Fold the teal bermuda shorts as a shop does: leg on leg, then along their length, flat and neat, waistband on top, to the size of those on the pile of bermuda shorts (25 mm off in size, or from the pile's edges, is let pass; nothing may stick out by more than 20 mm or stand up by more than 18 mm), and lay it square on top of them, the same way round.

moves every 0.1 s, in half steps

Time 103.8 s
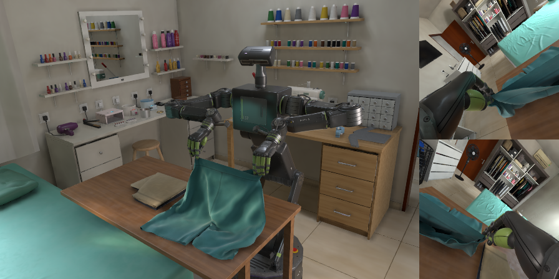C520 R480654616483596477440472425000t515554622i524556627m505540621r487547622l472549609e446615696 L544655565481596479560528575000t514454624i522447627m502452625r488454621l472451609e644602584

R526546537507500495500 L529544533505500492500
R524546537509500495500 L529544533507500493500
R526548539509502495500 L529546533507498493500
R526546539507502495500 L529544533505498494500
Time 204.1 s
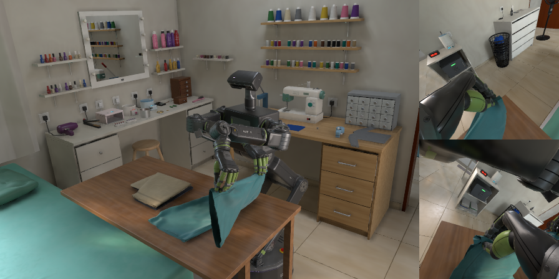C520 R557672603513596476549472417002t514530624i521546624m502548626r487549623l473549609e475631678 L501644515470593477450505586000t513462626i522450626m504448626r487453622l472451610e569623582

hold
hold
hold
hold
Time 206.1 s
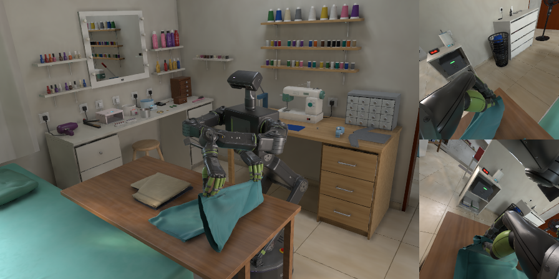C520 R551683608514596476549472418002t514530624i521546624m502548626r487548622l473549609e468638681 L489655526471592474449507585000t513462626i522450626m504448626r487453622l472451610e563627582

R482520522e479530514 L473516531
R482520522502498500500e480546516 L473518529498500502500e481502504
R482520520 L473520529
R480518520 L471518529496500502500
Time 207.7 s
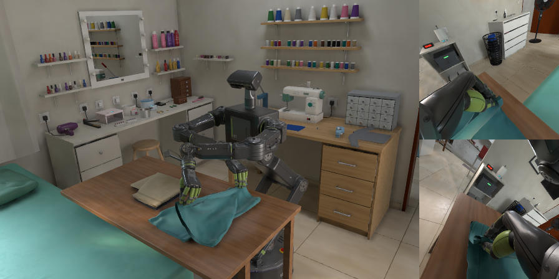C520 R534699623514597478552474419002t514530624i521546624m502548626r487548622l473549609e453649697 L463676549467589470451510586000t513463626i522450625m504448626r487453622l472451610e544636588

R484514519 L471526529t504480493
R482512516 L471524531498502500500
R484512517 L471524531
R484510517 L469526531498502502500
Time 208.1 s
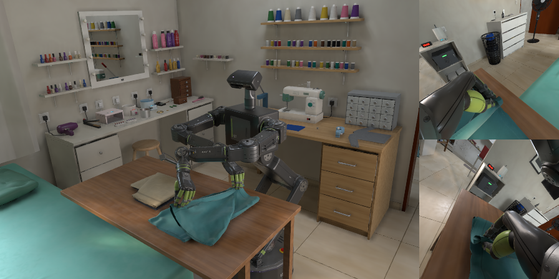C520 R531702626514597478553474419002t514530624i521546624m502548626r487548622l473549609e450651701 L456682555466589470451511587000t513463626i522451625m504448626r487453622l472451610e538640592

R486510517 L469526531e470510521
R486512517 L471526531
R486512517 L471524529498500502500
R486510515 L471528531
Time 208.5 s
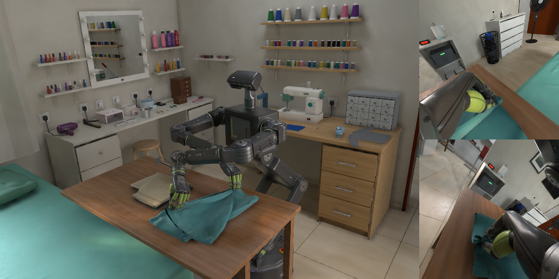C520 R527705629514596478553474419002t514530624i521546624m502548626r487548622l473549609e448653705 L450688561465588469452511587000t513463626i522451625m504448626r487453622l472451610e532643596

R487508513502500500500 L471528531500502502500
R489508513 L471526531500502504500
R489506513 L471524529
R491508513 L471524531
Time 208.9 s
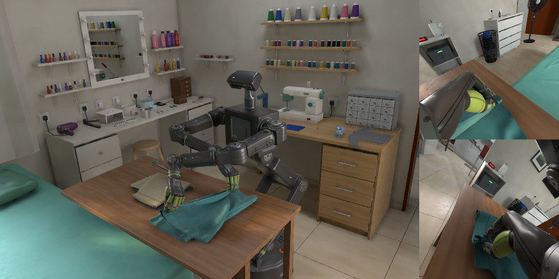C520 R525707631514597479553474419002t514530624i521546624m502548626r487548622l473549609e447653708 L444694566463588469452511587000t513463626i522451625m504448626r487453622l472451610e526647602

R491506511 L469524531498502502500
R491506511 L469522529
R491504509 L471522529
R493504509 L473520529
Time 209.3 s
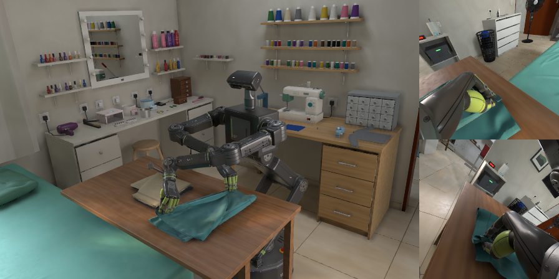C520 R523709633514597479553474419002t514530624i521546624m502548626r487548622l473549609e445654711 L437699572462587469453511588000t513463626i522451625m504448626r487453622l472451610e519650610

R493504509 L473520527500502502500
R495504510 L475520526
R497502508 L478514522
R497500506 L482510518
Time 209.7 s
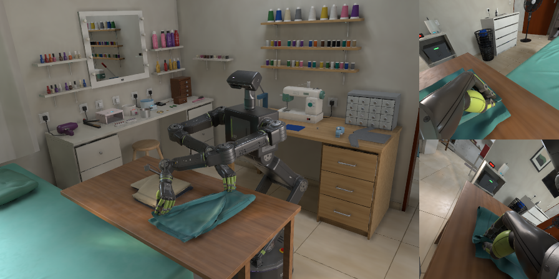C520 R521710635514597478553474419002t514530624i521546624m502548626r487548622l473549609e444654713 L431704578462587469454511588000t513463626i522451625m504448626r487453622l472451610e514653619

R500500504 L489506513
L493504509t504478493i498509496m501506497
R502500502 Lt504475492i497511496m501507497
Lt505472490i497512495m501508497
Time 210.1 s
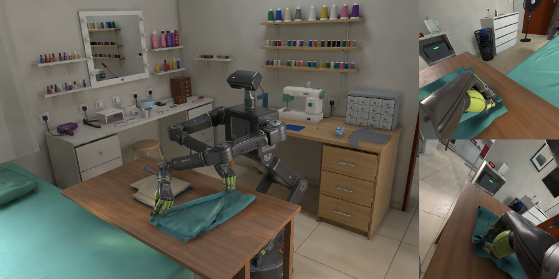C520 R521710635514597479553474419002t514530624i521546624m502548626r487548622l473549609e444654713 L429705579462587469454511588000t512463626i521450626m504448626r487453622l472451610e511654625

Lt505469488i498514494m500509496
Lt506467486i499517492
Lt507465485i501519492m501510495
hold
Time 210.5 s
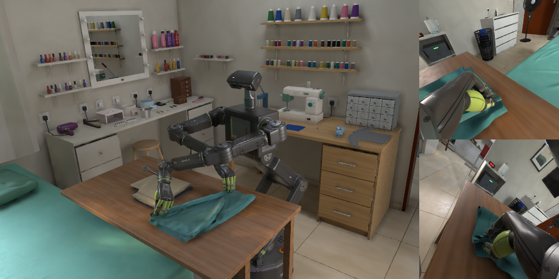C520 R521710635514597479553474419002t514530624i521546624m502548626r487548622l473549609e444654713 L429705579462587469454511588000t511462626i520449626m504448626r487453622l472451610e511654625

Lm501510495
hold
hold
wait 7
L500496502500502502500
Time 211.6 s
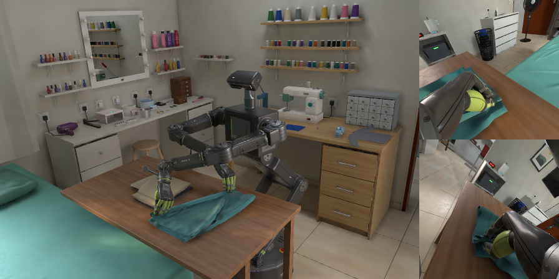C520 R521710635514597479553474419002t514530624i521546624m502548626r487548622l473549609e444654713 L429705579462587469454511588000t511462626i520449626m504448626r487453622l472451610e511654625

R500498500 L498496504502504502500
R498498498 L495498506504506504500
R496498498 L491496509506508505500
R496498498 L489496511506510505500
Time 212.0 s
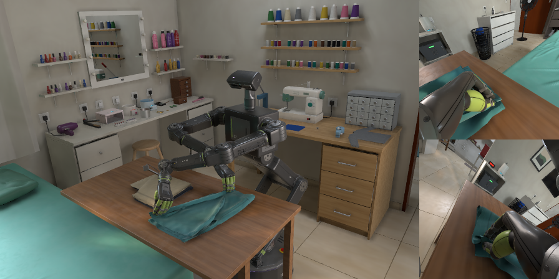C520 R520710635514597479553474419002t514530624i521546624m502548626r487548622l473549609e444653713 L427706580459587473457508590000t511462626i520449626m504448626r487453622l472451610e512654623

R494498495 L487496513508512505500
R494498495 L485498511508512505500
R496498496 L485496511508510505500
R496498498 L487498513508510505500t506469487i499517493
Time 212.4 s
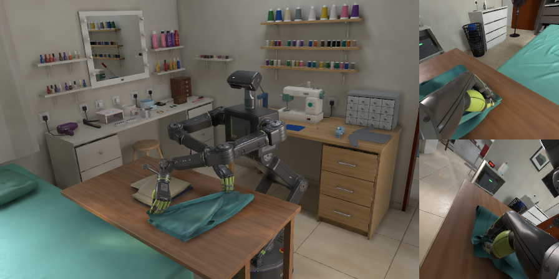C520 R518710633514597479553474419002t514530624i521546624m502548626r487548622l473549609e444652713 L424706583454587481465502594000t511462626i520449626m504448626r487453622l472451610e513654621

R496498498 L489498511506510505500t507467485i499518492
R496500498 L493498507504508502500t507465485i498518492
L495498506504506502500
R502498500
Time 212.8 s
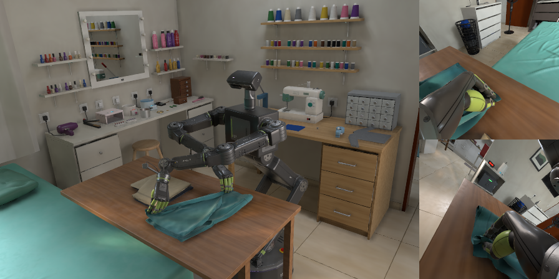C520 R517710633514597479553474419002t514530624i521546624m502548626r487548622l473549609e444651713 L421706585452587487470498595000t512462626i522450626m503447627r487453622l472451610e514654620

hold
R502498500
hold
Ri498486493 Lt506466485
R502498502t503519494i499495498m502499498r500506501l498506501 Lt505478491i498508497m501503497r500494500l499494501
R500498504t501502499i500514502m501514500r500514501l498516501 L502498502t504501497i499490500m500489499r499484501l498485501
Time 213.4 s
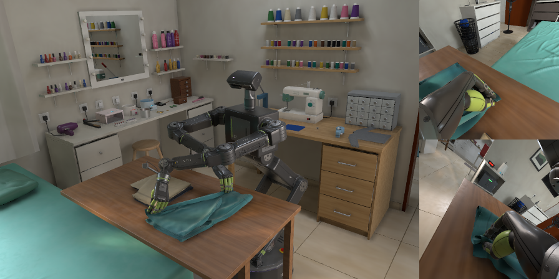C520 R517710633514597479553474419002t514530624i521547625m502548626r487548622l472550610e444651713 L421706585451587488471497596000t512462626i522450626m504447627r487452622l472450610e514654620

Rt501491500i500521501m501521500r500524500l499524501 L502500502t503517499i499479501m501485499r499476500l500477500
R500498504t500487501i500524500m501523500r500518500l501520499 Lt503521499i499477499m500481499r500483499l501478499
R498498502i500519499m501516500r501509499 L504502500t501520500i499482499r501491499l502487499
R498500502i500509500m501507500r500506499l501506499 Lt500508500i500493499r501494499l501494499
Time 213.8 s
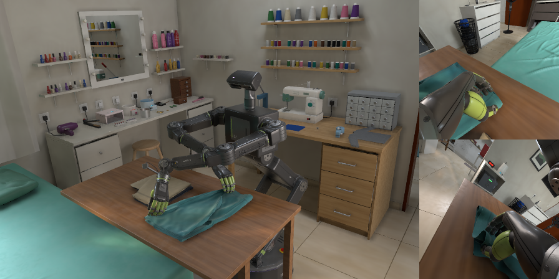C520 R517710633514597479553474419036t515521624i521572625m504573626r487570622l472574610e444651714 L421706585451586488471497596037t515479624i521427626m504428625r487430622l472425610e514654620

R500500502t500499500 Li500499500m500498500
Lt500499500
Lt500499500
hold
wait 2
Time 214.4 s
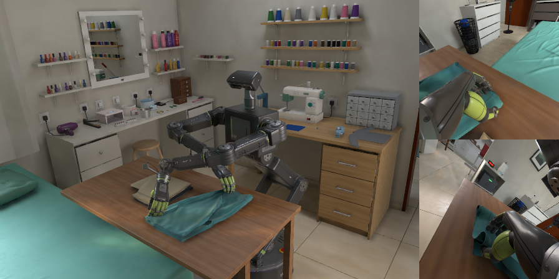C520 R517710633514597479553474419040t515520624i521574626m504574626r487574622l472577610e443651714 L421706585451586488471497596040t515481624i521426626m504426625r487425621l472423609e514654620

R502498500 L504498500e498494502
R502498498 L506498499
hold
R504500500
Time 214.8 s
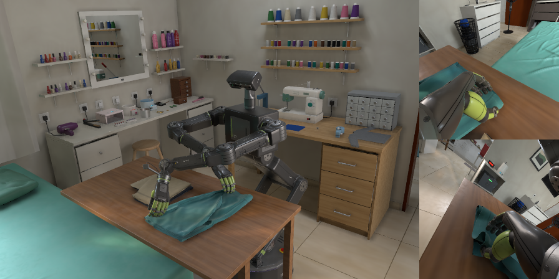C520 R517710633514597479553474419040t515519624i521574626m504574626r487574622l472577610e444651714 L422707585451586488471497596040t515481624i521426626m504426625r487425621l472423609e514654619

hold
hold
hold
R502492500 L502492502500500498500
R502486502 L502486502
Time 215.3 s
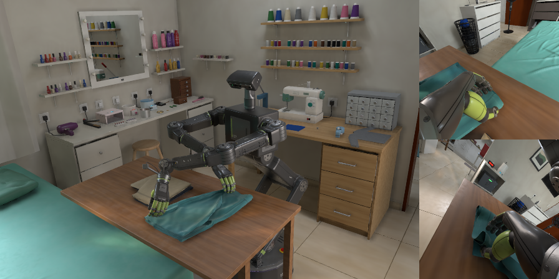C520 R517709633514597479553474419040t515519624i521574626m504574626r487574622l472577610e444651714 L422706585452587488471497596040t515481624i521426626m504426625r487425621l472423609e514653620

R500478504502500502500 L502476504500500496500
R500474504 L503472506503500494500
R499468506504500502500 L503466508503500494500
R497466512506500503500 L505464507503500494500
